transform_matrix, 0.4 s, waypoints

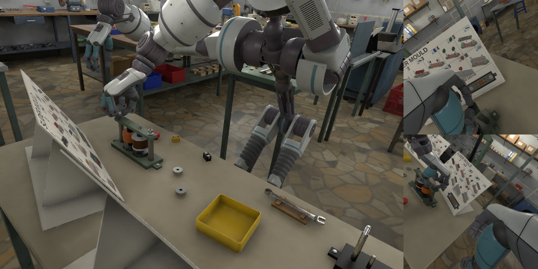R 574 -531 204, 0 0 -100, 94 35 0, 51, tips 21 22 153, 30 93 155, 6 94 154. L 691 -224 113, 0 0 -100, -98 18 0, 0, tips 25 -44 133, 30 -71 136, 9 -56 78. Base. Camera 1152 532 514, -67 -57 -47, -67 74 7
right matrix: -0.348 0.937 0.005 0.574 0.937 0.348 -0.001 -0.531 -0.003 0.004 -1.000 0.204; gripper: 0.051; thumb: 0.021 0.022 0.153; index: 0.030 0.093 0.155; middle: 0.006 0.094 0.154
left matrix: -0.176 -0.984 0.000 0.691 -0.984 0.176 0.001 -0.224 0.000 0.001 -1.000 0.113; gripper: 0.000; thumb: 0.025 -0.044 0.133; index: 0.030 -0.071 0.136; middle: 0.009 -0.056 0.078
base: 0.000 0.000 0.000

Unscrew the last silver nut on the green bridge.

right matrix: -0.348 0.937 0.004 0.574 0.937 0.348 0.000 -0.531 -0.002 0.004 -1.000 0.204
left matrix: 0.614 -0.790 0.002 0.688 -0.790 -0.614 0.001 -0.226 0.000 -0.002 -1.000 0.110; thumb: 0.028 -0.057 0.127; index: 0.030 -0.057 0.128
